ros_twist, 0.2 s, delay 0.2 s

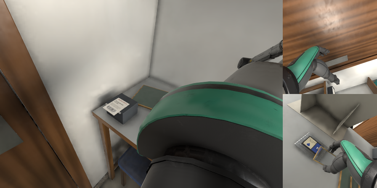R -119 -661 990, -13 -20 -97, 4 98 -21, 54, tips 15 11 125, 24 80 125, 6 80 125, -10 42 56, -22 42 51. L 346 220 1103, 21 -91 36, -98 -19 8, 96, tips 15 12 123, 21 -106 124, 4 -106 125, -13 -107 122, -28 -104 102. Base. Head -60 33. Camera 84 -78 1351, 37 -73 -58, -86 -50 8

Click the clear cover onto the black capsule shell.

right_twist: {linear: {x: -0.103, y: 0.038, z: 0.008}, angular: {x: 0.27, y: -0.22, z: -0.18}}
right_gripper: {position: 0.039}
right_thumb: {thumb_x: 0.000, thumb_y: 0.000, thumb_z: 0.000}
right_index: {index_x: 0.000, index_y: 0.000, index_z: 0.000}
right_middle: {middle_x: 0.000, middle_y: 0.000, middle_z: 0.000}
right_ring: {ring_x: 0.000, ring_y: 0.000, ring_z: 0.000}
right_little: {little_x: 0.000, little_y: 0.000, little_z: 0.000}
left_twist: {linear: {x: 0.000, y: 0.000, z: 0.000}, angular: {x: 0.00, y: 0.00, z: 0.00}}
left_gripper: {position: 0.096}
left_thumb: {thumb_x: 0.000, thumb_y: 0.000, thumb_z: 0.000}
left_index: {index_x: 0.000, index_y: 0.000, index_z: 0.000}
left_middle: {middle_x: 0.000, middle_y: 0.000, middle_z: 0.000}
left_ring: {ring_x: 0.000, ring_y: 0.000, ring_z: 0.000}
left_little: {little_x: 0.000, little_y: 0.000, little_z: 0.000}
cmd_vel: {linear: {x: 0.000, y: 0.000}, angular: {z: 0.00}}
head: {pan: 0.00, tilt: 0.00}
